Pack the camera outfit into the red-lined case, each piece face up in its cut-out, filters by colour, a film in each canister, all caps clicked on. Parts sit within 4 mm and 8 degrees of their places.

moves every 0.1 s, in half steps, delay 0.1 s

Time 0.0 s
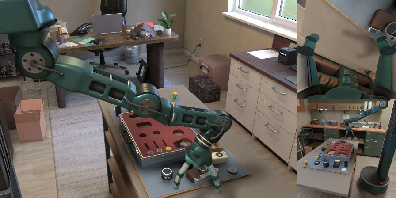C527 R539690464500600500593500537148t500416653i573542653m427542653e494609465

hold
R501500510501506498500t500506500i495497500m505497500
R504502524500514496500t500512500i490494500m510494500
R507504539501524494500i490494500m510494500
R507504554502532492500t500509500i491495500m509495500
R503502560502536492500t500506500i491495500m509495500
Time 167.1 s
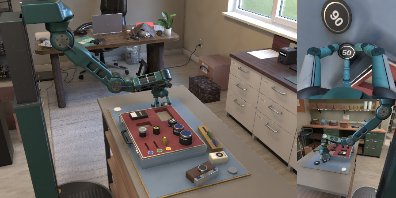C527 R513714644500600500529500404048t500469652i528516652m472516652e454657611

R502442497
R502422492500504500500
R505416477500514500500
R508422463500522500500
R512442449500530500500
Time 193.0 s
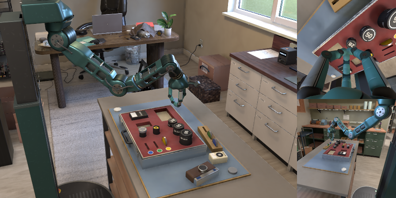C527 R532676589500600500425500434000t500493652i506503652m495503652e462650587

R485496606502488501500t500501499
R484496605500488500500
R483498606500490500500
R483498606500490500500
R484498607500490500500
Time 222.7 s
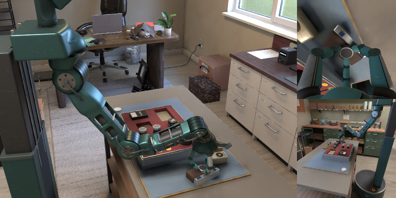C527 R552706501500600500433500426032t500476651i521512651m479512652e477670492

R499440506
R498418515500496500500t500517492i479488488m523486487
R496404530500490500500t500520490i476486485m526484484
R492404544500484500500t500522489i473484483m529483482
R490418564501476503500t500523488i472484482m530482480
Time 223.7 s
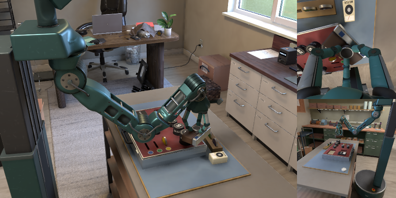C527 R546673529500600500462500407031t500477651i521512651m479512652e490659504

R471490606502462501500
R469490605502462501500
R465492605500462500500
R463492604500462500500
R462490606502462501500
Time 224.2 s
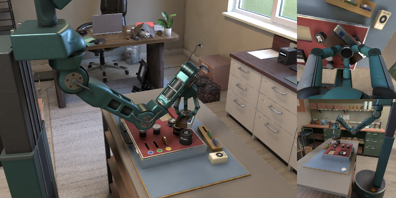C527 R537671561500600499501499400031t500477651i521512651m479512652e489654522

R460490604502464501500
R459490603503464499500
R457490602503464499500
R455490601500464500500
R454490599500466500500
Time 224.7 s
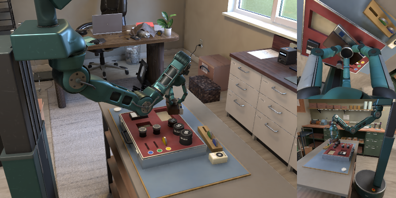C527 R527670587500600500532500405031t500477651i521512651m479512652e487648535

R460490590503468499500
R463492576503472499500
R474492554500480500500
R483494532500488500500
R493496515
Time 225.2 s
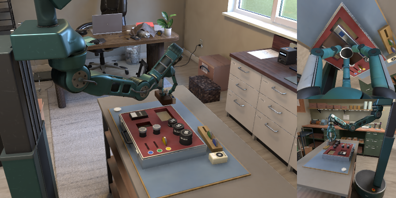C527 R517668607500600499554499416031t500477651i521512651m479512652e484637549

R498496503
hold
hold
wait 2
Rm530481480
R499500497m530481480
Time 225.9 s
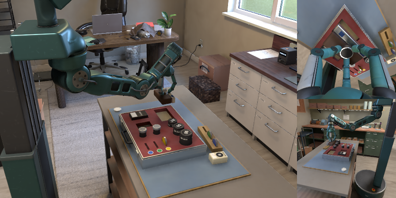C527 R517668608500600500555500416031t500477651i521512651m479512652e484636550

Rm530481480
Rm530481480
Rm530481480
Rm530481480
R500500500m530481480
R500512500m530481480e500516500
R498530499m530481480e500534500
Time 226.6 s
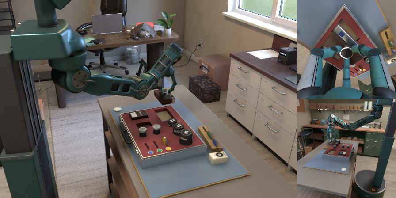C527 R517669608500600500555500416031t500477651i521512651m479512652e484636550

R498544499m530481480e500544500
R500550500m530481480e498546499
R500548500m530481480e499546497
R499540497m530481480e500542500
R499536497m530481480e500540500
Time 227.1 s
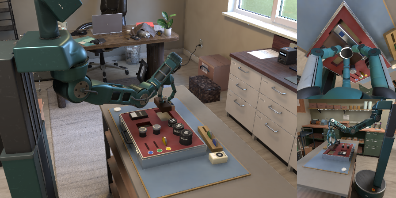C527 R517682608500600500555500416031t500477651i521512651m479512652e484650550

R498532499m530481480e502538501
R500522500m530481480e503532502
Ri472485482m530481480
Ri472485482m530481480
Ri472485482m530481480
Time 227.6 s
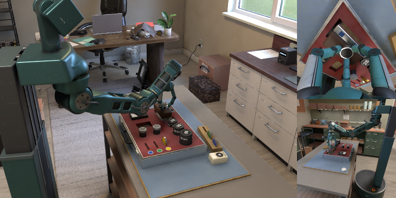C527 R517688608500600500555500416031t500477651i521512651m479512652e484657550

Ri472485482m530481480
Ri472485482m530481480
Ri472485482m530481480
R500502500m530481480
R498502499m530481480
Rm530481480
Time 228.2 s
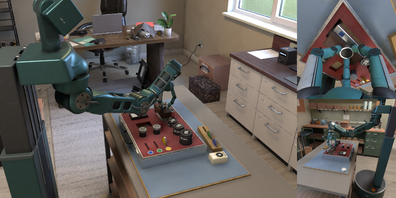C527 R517688608500600500555500416031t500477651i521512651m479512652e484656550

Rm530481480
Rm530481480
Rm530481480
Rm530481480
Rm530481480
Rm530481480
Rm530481480
R500498500m530481480
Rm530481480
R500500500m530481480
R502502504m530481480
R502506508500502500500i472485483m530481480
R503506511i472485483m530481480
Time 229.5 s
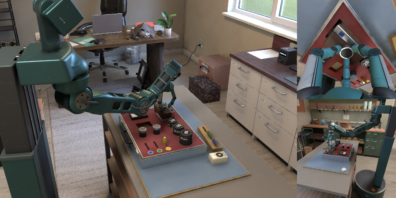C527 R517689608500600500555500416031t500477651i521512651m479512652e484656550

R502506508i472485483m529480480
R500504504500500500500i472485482m529480479
R499506502i472485482m529480479
R500506500i472485483m529480480
R501510498i472485483m529480480
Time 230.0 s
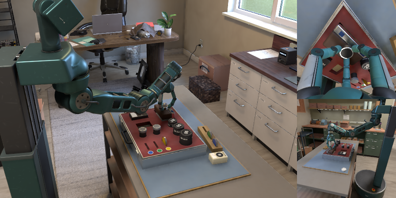C527 R517692610500600500554500416031t500477651i521512651m479512651e484655551

R499514497i472485483m529480480
R498518499i472485483m529480480
R500518500i472485483m529480480
R500514500i472485483m529480480
R498506499i472485483m529480480
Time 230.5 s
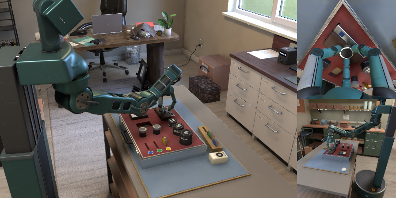C527 R518697610500600500554500416031t500477651i521512651m479512651e483657550

Ri472485483m529480480
Ri472485483m529480480
Ri472485483m529480480
Ri472485483m529480480
Ri472485483m529480480
R501500498t500514494i482491491m519487490
Rt500502499i497498499m504498499
Rt500499500i501500500m499500500
Rt500499500i501501500m499501500
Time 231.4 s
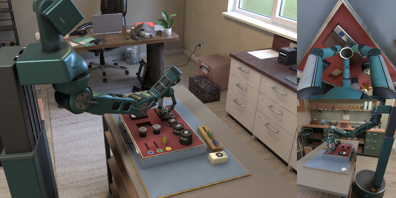C527 R518697610500600500554500416034t500475651i522513651m478513652e483658550

R500500500t500499500i501501500m499501500
Rt500498500i502501500m498501500
Rt500497500
hold
Rt500498500i502501500m498501500
Rt500498500
Rt500498501i502501501m498501500
Ri502501501
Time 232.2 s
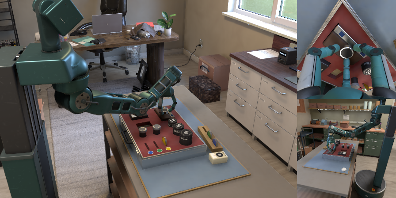C527 R518697610500600500554500416044t500470652i526515652m474515652e483658550

Rt500499501
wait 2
R500486500
R504470498500502500500
R517456487500508500500
R534452471500516500500
R552460457500526500500
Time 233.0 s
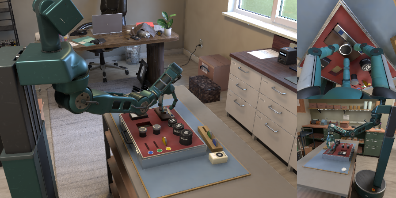C527 R520691608500600500551500414045t500469653i527515653m473516652e486655549

R566476444500534500500
R577494439500536500500
R578506437500538500500
R577512439500538500500
R577514439500538500500
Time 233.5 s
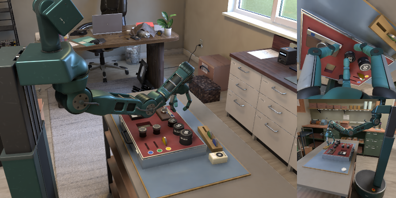C527 R537687595500600500524500403046t500469653i527516653m473516652e492655541

R578514437500538500500
R578514437498536499500
R578514437498536499500
R577516439501536498500
R569520444501534498500
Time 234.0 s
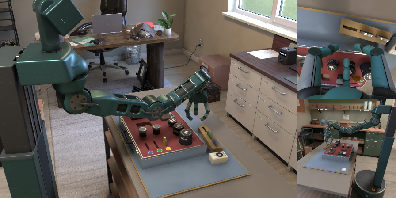C527 R558691578499600500489500401046t500469653i527516653m473516652e500651531

R558520454499530497500
R540516468499520497500
R523512481500512500500
R511508490
hold
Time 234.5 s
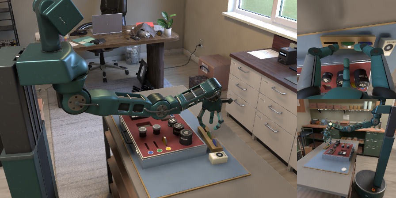C527 R571696567499600500466500406046t500469653i527516653m473516652e505646525

hold
hold
hold
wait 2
R501500503
hold
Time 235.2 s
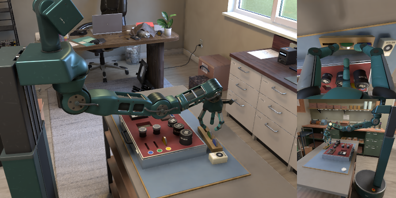C527 R572696566499600500466500406046t500469653i527516653m473516652e505646525

hold
hold
R503516499499498497500t500503500i497499500m502499500
R505532499t500505500i496497500m504498500
R503536499500498500500t500505500
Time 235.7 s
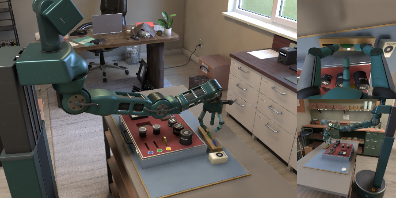C527 R572698567500600500467500406043t500470653i526515653m474515652e505646525

R503530499t500501500i499500500m501499500
R500526500t500505498i493496497m506497498
R500520500t500501500i499499500m501499500
Rt500504499i496498499m504498499
R500502500t500506498i493496497m507496497
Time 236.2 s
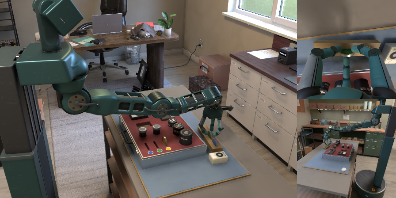C527 R573705567500600500468500405032t500476652i521512652m479512652e506645525

Rt500499501i501501501m499500501
Rt500497501
hold
hold
Rt500506500i495497500m504497500
Rt500512500i490494500m510494500
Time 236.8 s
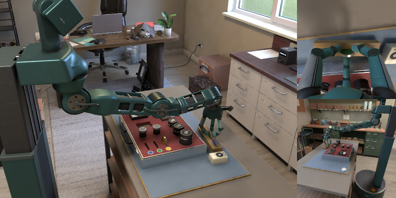C527 R572705567500600500468500405033t500475652i521512653m478513652e505645525

Rt500512500i489494500m510494500
Rt500503499i497498499m503498499
Rt500505497i492496496m507496496
Rt500511495i486492492m514492492
Rt500517492i479488487m521488487
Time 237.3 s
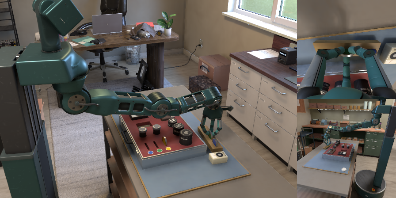C527 R572705567500600500468500405011t500487651i511506651m487507651e505645525

Rm519489488
Rt500511494i484491490
hold
hold
R500496500
